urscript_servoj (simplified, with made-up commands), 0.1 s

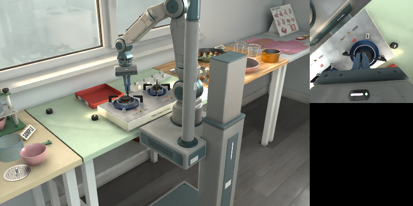R joints -5 4 13 128 7 54 46, 363 123 161, -14 8 -99, 53 85 -1, 5. Torso joints 482. Base. Camera -801 1013 795, 66 -61 -44, -69 -73 -1
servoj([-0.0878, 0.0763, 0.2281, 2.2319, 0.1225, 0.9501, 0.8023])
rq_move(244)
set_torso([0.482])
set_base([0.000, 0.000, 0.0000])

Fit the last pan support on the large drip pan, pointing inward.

servoj([-0.1578, 0.0820, 0.2709, 2.3015, 0.1660, 0.8319, 1.0315])
rq_move(255)
set_base([0.000, 0.000, -0.0003])
